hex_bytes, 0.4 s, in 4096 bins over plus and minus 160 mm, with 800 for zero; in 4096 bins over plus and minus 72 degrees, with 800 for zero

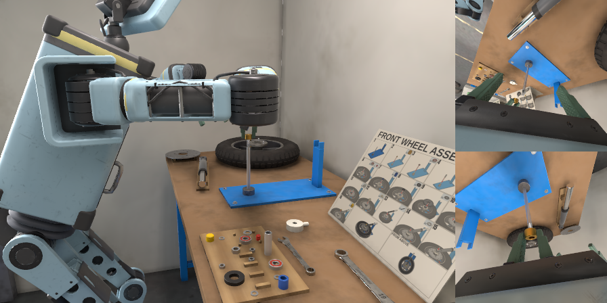R 65 212 1073, 0 78 62, -100 0 0, 23. L -56 192 1245, 36 86 -37, 72 0 70, 110. Base. Camera 449, 0 25 97, 100 2 0

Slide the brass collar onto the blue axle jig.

6CA799901800800800D28800800800800800800000800800800
